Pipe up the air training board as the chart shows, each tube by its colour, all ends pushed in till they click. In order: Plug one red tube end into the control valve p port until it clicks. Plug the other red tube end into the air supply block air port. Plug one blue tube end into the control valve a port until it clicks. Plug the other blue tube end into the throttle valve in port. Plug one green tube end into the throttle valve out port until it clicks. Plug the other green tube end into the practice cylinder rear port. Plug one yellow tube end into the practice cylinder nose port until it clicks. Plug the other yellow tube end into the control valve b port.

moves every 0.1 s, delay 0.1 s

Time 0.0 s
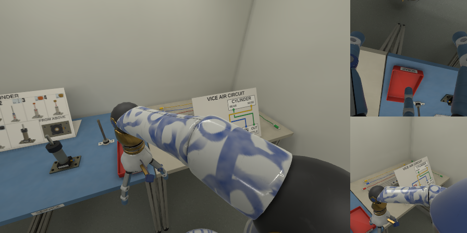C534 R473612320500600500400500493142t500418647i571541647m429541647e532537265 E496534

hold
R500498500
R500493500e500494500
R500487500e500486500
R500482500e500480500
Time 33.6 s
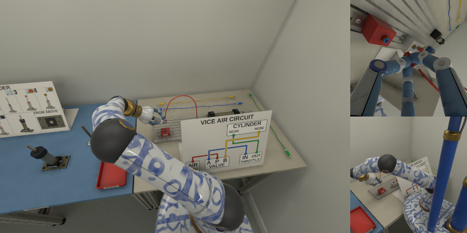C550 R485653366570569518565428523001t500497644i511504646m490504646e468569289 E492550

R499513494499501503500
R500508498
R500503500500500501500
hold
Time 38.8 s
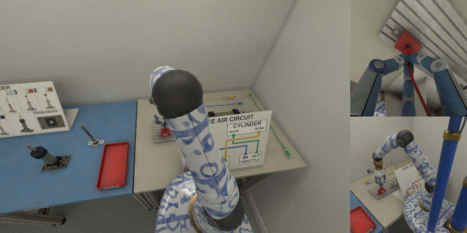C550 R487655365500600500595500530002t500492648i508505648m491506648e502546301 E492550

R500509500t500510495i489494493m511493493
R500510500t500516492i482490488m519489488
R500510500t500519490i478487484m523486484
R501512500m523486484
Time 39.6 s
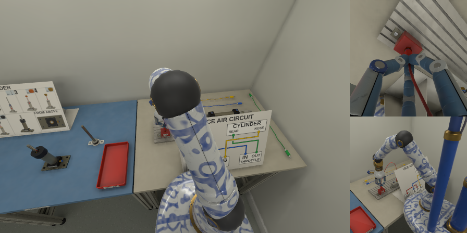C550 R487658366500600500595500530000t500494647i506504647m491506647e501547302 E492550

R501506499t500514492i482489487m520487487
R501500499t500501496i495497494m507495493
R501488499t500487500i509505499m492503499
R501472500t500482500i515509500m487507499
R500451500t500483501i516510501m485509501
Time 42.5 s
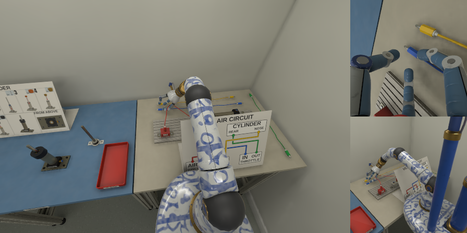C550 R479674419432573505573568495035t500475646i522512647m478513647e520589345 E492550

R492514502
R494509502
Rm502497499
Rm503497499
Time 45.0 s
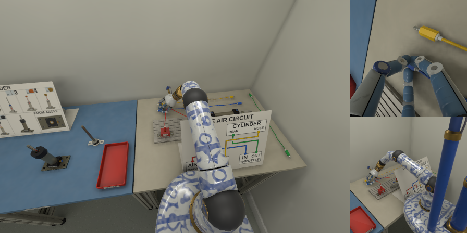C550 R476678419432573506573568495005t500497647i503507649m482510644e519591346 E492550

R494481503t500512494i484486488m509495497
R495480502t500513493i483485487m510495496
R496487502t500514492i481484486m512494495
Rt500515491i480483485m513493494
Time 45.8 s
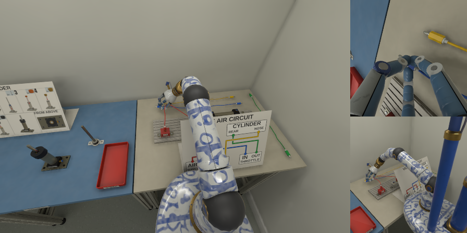C550 R475670419432573505573569495004t500497647i503507649m482510645e519587344 E492550

R523482499t500491498i504498495m503499499
R534484498t500483500i516506498m497503502e512490497
R538490497t500482500i517507499m496504502
R525495497t500486501i514506501m495504502
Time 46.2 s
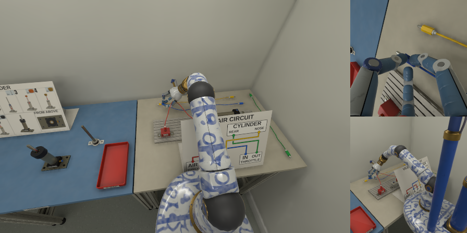C550 R488664418432573505573568495022t500482646i514510646m480511646e525582342 E492550

R510499498i507503501m498502501
R501500500
hold
R500500500
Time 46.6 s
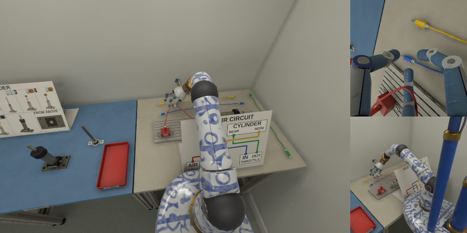C550 R491664418432573505573568495034t500475646i521512647m478513647e526582342 E492550

R499501499
R496504496500498500500
R493507493500495500500
R491509491500493500500
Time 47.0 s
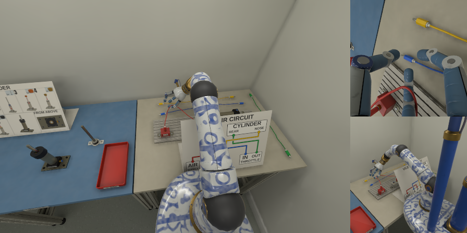C550 R490665417432573503573568497034t500475646i521512647m478513647e525582343 E492550

R489510491500493500500
R489511491500493500500
R490512490500493500500
R491513491500493500500
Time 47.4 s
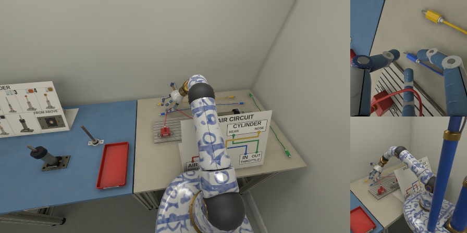C550 R485670413432573496573568505034t500475646i521512647m478513647e524585343 E492550

R492512493500494500500
R493512494500495500500
R495512495500496500500
R497511497
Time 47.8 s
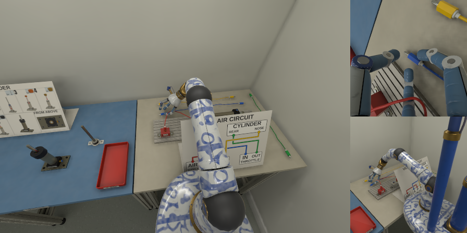C550 R482676409433573490572568512034t500475646i521512647m478513647e522589345 E492550

R499509499
R500505500
R500501500
hold
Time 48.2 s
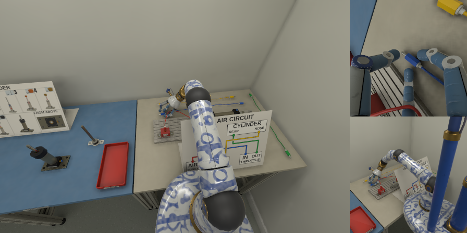C550 R481678409433573489572568512034t500475646i521512647m478513647e522591345 E492550

hold
R500502499t500504500i497498500m504498500
R500504499t500505500i496497500m505497500
R500504500t500505500i496497500m505497500
R500503500t500505500i495497500m505497500
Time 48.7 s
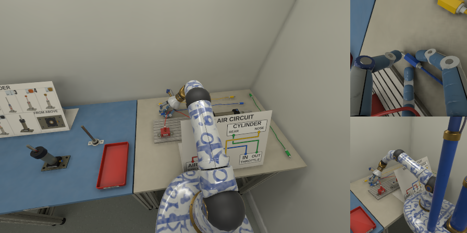C550 R481679409433573489572568512025t500480646i518510647m482511647e522592346 E492550

R500503499t500505500i495498500m505497500
Rt500505500i495498500m505497500
R500501500t500505500i495498500m505498500
R500501500t500505500i500501500m500501500
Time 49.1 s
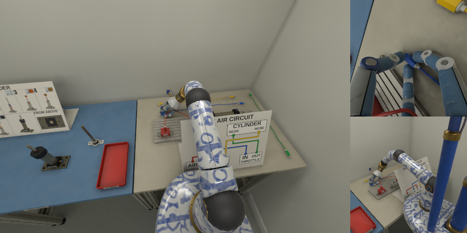C550 R481680409433573489572568512014t500486647i514507647m486507647e522592346 E492550

Rt500505500m500501499
Rt500505500
R500501500t500505500
Rt500501500i498500500m502500500
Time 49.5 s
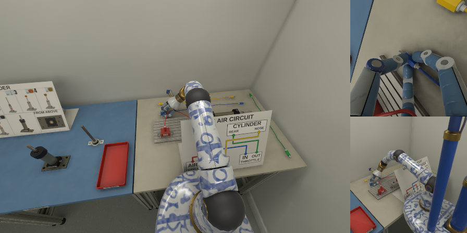C550 R481680409433573489572568512011t500491647i514507647m486507647e522592346 E492550

R500501500t500505497i492496496m509496496
hold
R500500500t500506497i492497496
R500497500i493499498
R500493500
R500487500t500502499
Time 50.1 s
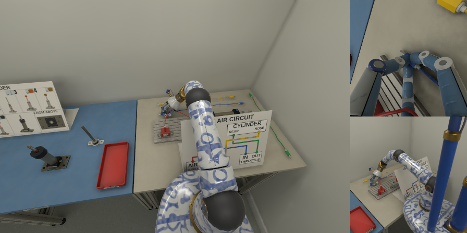C550 R481679408433573489572568512003t500495645i511505645m489505645e522591345 E492550

R500482500t500503499i493497497m507498497
R500479500t500503498i492497496m508497496
R500479500t500505497i491496495m510496495
R500487500t500505497i490496495m511495495
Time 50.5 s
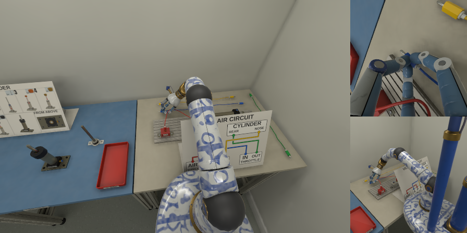C550 R481672409433573489572568512003t500496645i511505645m489505645e522587344 E492550

R500495500t500506497i489495494m512495494
R500499500i488495493m513495493
Rt500507496i487494493m514494492
hold
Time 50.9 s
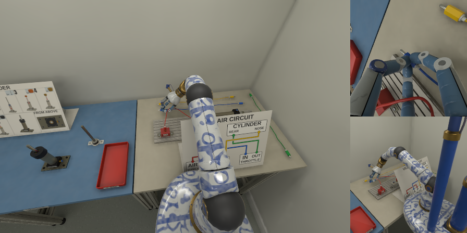C550 R481670408433573489572568512002t500496644i511505645m489504646e522585343 E492550

R500496500500500499500
R500483499500501494500
R501469498500501488500
R504455495501501481500t500508495i485493491m515493491
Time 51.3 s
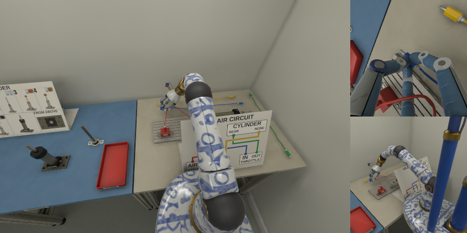C550 R481663408439579490578562511002t500496644i511504645m489504646e519579340 E492550

R508448492501501475500t500510495i483492490m517492490e471465472
R513446487501502470500t500511493i482491488m519491488e468468469
R517449482501503467500i481491488e468472467
R523456477502503465500t500511493m520491487
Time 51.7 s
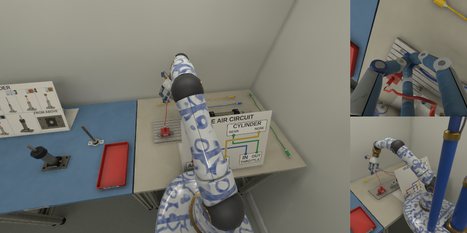C550 R487644404470595493595531510001t500497644i511504645m489504646e510568331 E492550

R529464474503503464500
R534473471503503463500
R538483468503503463500
R540496466503503463500
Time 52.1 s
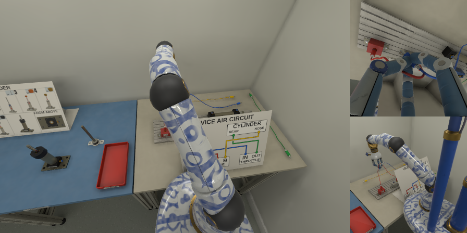C550 R502630393521598498598479505001t500498644i511504645m489504646e498558315 E492550

R540510465504503464500
R534524470504502469500
R527532477503501474500
R516533486502501480500
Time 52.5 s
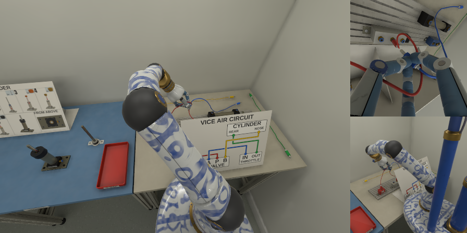C550 R520638378566575503575434499001t500498644i511504645m489504646e481560301 E492550

R507527493501501487500
R503515497501500494500
Rt500508496i485493491m516493491
Rt500506496i487494492m514494492
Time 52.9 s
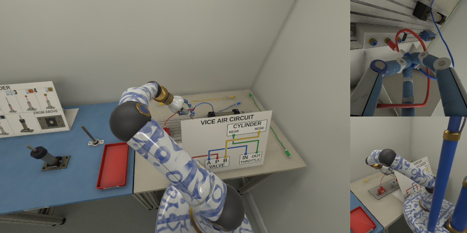C550 R522645377574567504567426497001t500498644i511504645m489504646e475567301 E492550

hold
R499504498t500506496
R495513492
R491521487
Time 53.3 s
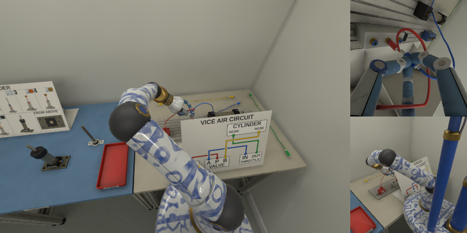C550 R521647375574567503567426497001t500497644i511504645m489504646e474568300 E492550

R491521487500500501500
R493518489499500502500
R496515494
R498510497
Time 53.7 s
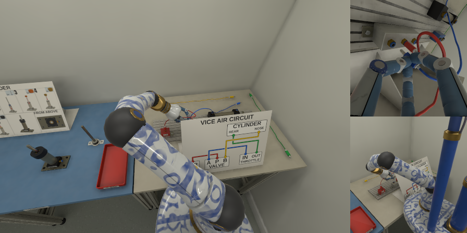C550 R518655371573568503568427498001t500497644i511504645m489504646e472570299 E492550

R500505499500500501500
hold
R500499500
hold
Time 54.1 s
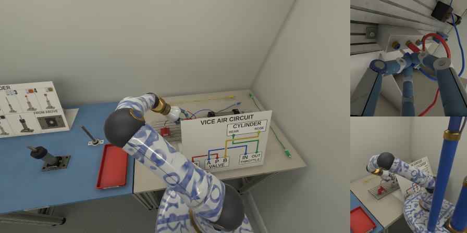C550 R518657370572569503569428498001t500497644i511504645m489504646e472570299 E492550

hold
R499503501
R499506501
R500506500
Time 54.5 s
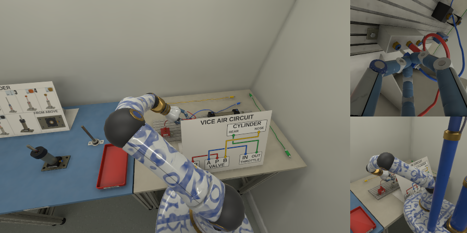C550 R518658370572569503569428498001t500497644i511504645m489504646e471571299 E492550

R501505499
R502505498
R502505499
R501505500
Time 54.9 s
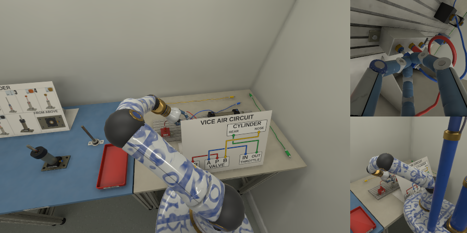C550 R519660370572569503569428498001t500497644i511504645m489504646e471572300 E492550

R500505500
R499506500t500508496i485493491m516493491
R499506501t500509495i483491489m518491489
R500504501t500510494i481490488m520490487
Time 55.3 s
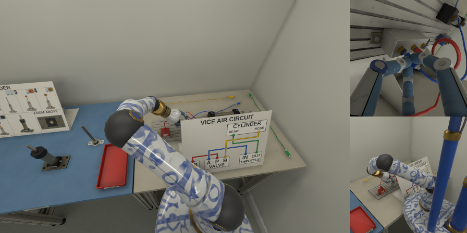C550 R518662370573569503569427498001t500498644i511505646m489505646e470573301 E492550

hold
hold
R500501500t500507495i483491489m517491489
R501499500500500501500t500497499i493497495m508497495
R502498500500500507500t500485503i504503500m496503500
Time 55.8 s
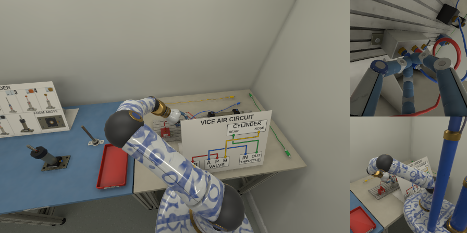C550 R518662370573569503569427498001t500498643i511505646m490505646e470574301 E492550

R503496500500500515500t500482503i508506501m492506501
R506493500499500524500i508507502m491507501
R508491500498500531500i506505502m494505501
R509489500498501535500i502502500m498502500
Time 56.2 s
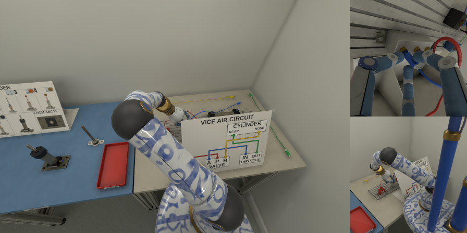C550 R519661370557582502582443498022t500481646i517509646m483509646e480563302 E492550

R508487500499501534500
R507487500499500530500i499500500
R506489500499500524500
R503493500500500514500
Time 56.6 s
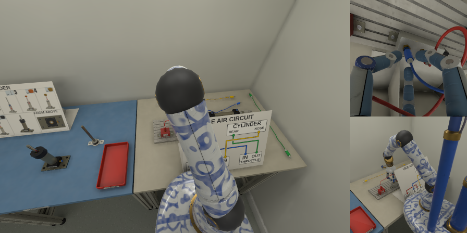C550 R521657370513599500599487499027t500479646i519511646m481511646e506546305 E492550

hold
hold
hold
R501500500
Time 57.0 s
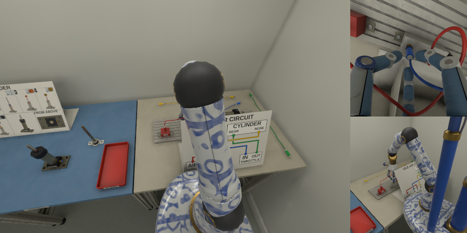C550 R521655370500600501600500499026t500479646i518511647m481511646e512544305 E492550

hold
hold
R501500500t500503500i497498500m502499500
R502501500t500504500i496497500m504498500
Rt500504500i496497500
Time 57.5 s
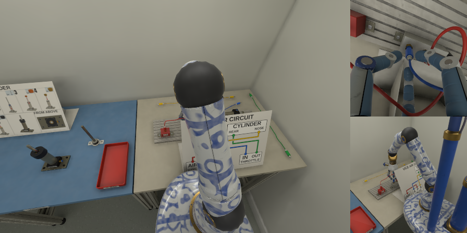C550 R521655370500600500600500499024t500481646i517510647m482511646e513544305 E492550

Rt500504500i495497500m504498500
R500500500t500504500i495497500m504498500
Rt500504500i495497500m504498500
R500501500t500504500i495497500m504497500
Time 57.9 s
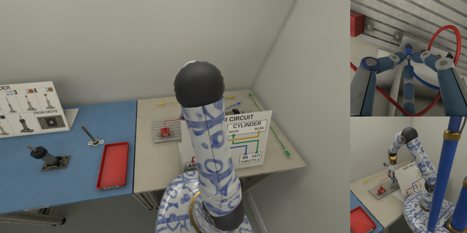C550 R522656370500600500600500499012t500486646i512506647m487508646e512544305 E492550

R500502500t500504500i495497500m504497500
R500504500t500504500i495497499m504497500
R500505500t500505500i499499499m504497500
R500506499t500501500i498499499m501500500
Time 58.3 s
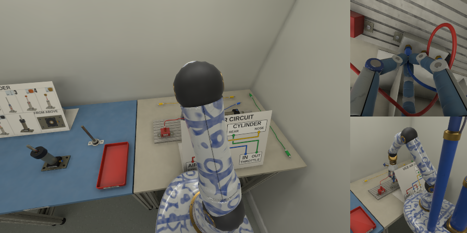C550 R522657370500600500600500498003t500490647i507504647m491505647e512545306 E492550

R500509499t500506497i491495495m508495495
R500510500
R500511500
R500510499
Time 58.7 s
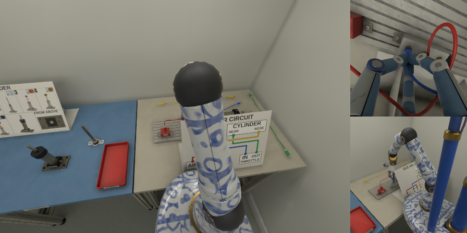C550 R522658370500600501600500498002t500491646i507504646m492505646e512545307 E492550

R500509499
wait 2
R500509499
R500510499
R500511499
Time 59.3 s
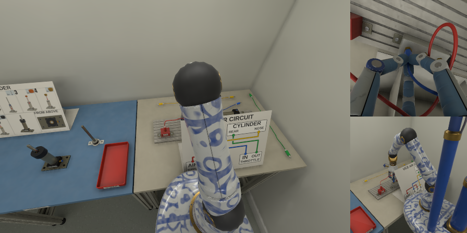C550 R522659371500600501600500498001t500491646i506504646m491505646e512545307 E492550

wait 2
R500507499t500503498i494497497m505497497
R500503499t500493500i505503500m495503500
R500500499499500500500t500481501i517510501m485509501
R500496499t500480501i520512501m482511501
R500488499t500485501i520512501m485509501
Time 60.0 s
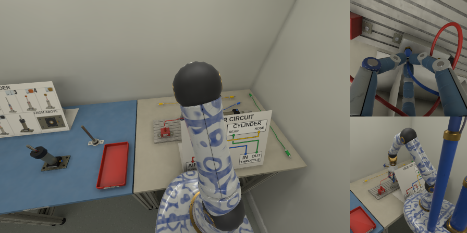C550 R522658370500600500600500498014t500483646i511506646m487508646e512545306 E492550

R500481500t500493500i515509500
R501474500i510506499m497502500
R500467500i502501500
R500456500i497498500
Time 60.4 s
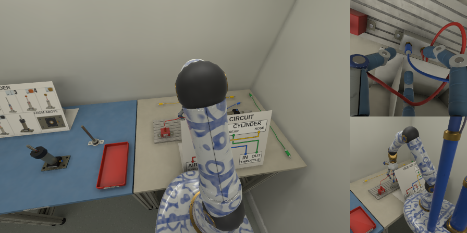C550 R522651370500600500600500498051t500468647i532518646m472516647e514543302 E492550

R500449500t500502499i499500500m501499499
R500446500t500506498i496498499m506496498
R500448500t500499500i497498500m499500500
R500468500t500498501m498501501
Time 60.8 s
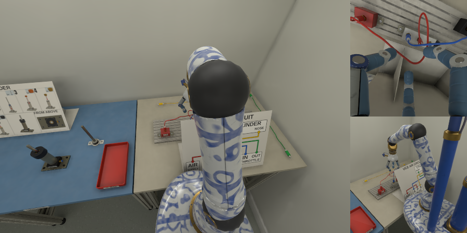C550 R522629370500600501600500499047t500470646i530518646m474515646e519537293 E492550

R500489500
hold
hold
R500500500
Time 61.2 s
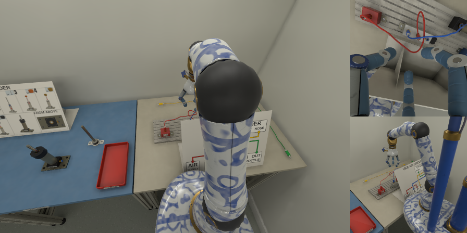C550 R522621370500600500600500499047t500468647i528516646m473516647e520536291 E492550

B500495500
B500487500
B500477500
B500469500
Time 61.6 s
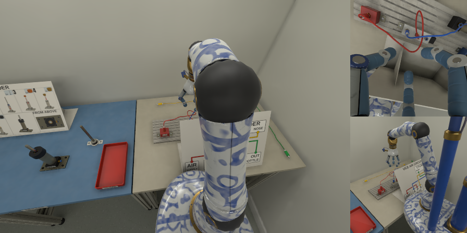C550 R522621370500600500600500499047t500468647i528516646m473516647e521536291 E492550

B499462500
B499455500
B499451500
B499447500
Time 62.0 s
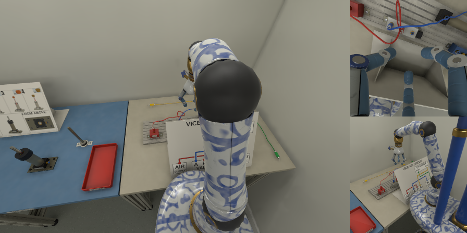C550 R522621370500600500600500499047t500468647i528516646m473516647e523536292 E492550

B499446500
B499445501
B499448500
B500452500
